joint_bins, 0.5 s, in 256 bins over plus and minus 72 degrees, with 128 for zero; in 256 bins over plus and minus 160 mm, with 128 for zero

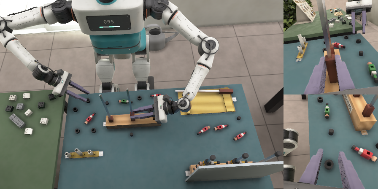R joints 88 79 -115 124 -67 34 -56, 366 -173 764, 15 69 -71, 98 -22 0, 37. L joints 67 51 -89 80 -20 54 -101, 505 97 812, 4 -95 -30, -100 -4 0, 21. Torso joints 250. Base. Camera 943 182 1835, -47 -3 -88, 1 100 -4

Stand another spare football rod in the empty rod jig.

128 128 128 128 128 128 128 73 120 123 129 120 128 129 120 0 128 128 128 128
